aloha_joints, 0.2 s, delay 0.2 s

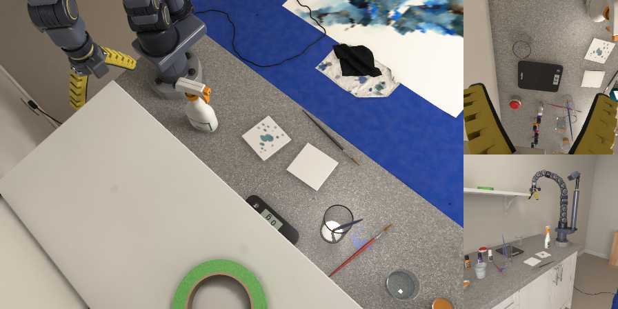R joints 45 1 -1 18 2 34 -44, 232 -218 474, 4 -5 -100, 0 100 -5, 79. Camera 703 -276 1046, -35 18 -92, 71 70 -13
[0.782, 0.018, -0.020, 0.312, 0.032, 0.592, -0.770, 0.89]

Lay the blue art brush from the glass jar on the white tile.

[0.628, -0.004, 0.052, 0.330, -0.135, 0.578, -0.654, 0.89]
